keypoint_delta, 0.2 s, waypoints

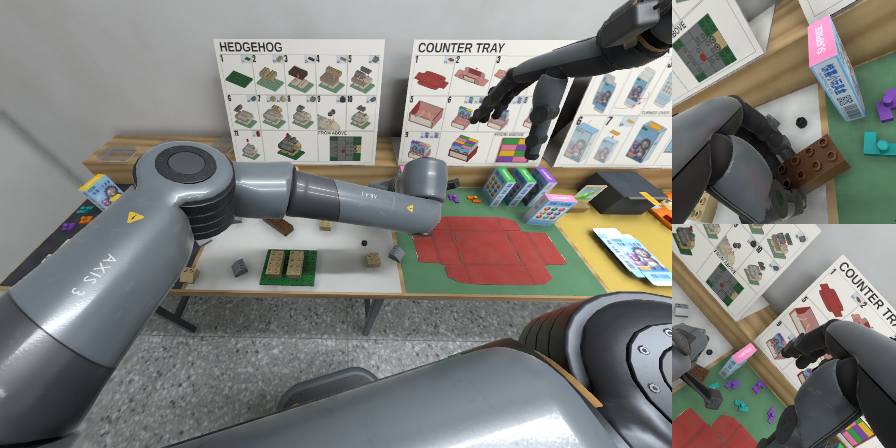R 280 191 355, 0 100 0, -25 0 97, 96, tips 17 -13 122, 29 106 123, 6 107 125, -18 107 121. L 131 452 414, 1 100 0, 40 0 -92, 26, tips 17 -23 123, 25 -66 125, 6 -66 124, -13 -40 62. Head -14 51. Camera 496, 0 77 63, 100 0 0

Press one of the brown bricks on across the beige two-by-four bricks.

R499499499501501502501501502t500500500 L460472475482501511518500490t502481495i499511497m500508497r500499496
